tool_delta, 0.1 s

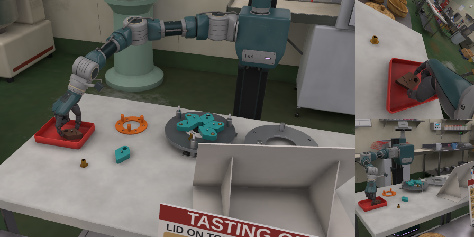R -367 691 1034, 1 100 -1, -69 0 -72, 30, tips 13 17 124, 15 79 125, 6 45 63, -10 43 56, -22 41 51. Base. Camera 718, 1 52 85, 100 -2 0

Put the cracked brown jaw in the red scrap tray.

R501500480500500501506t500495500i500504500m500500504r500499502l500499502 B500500500
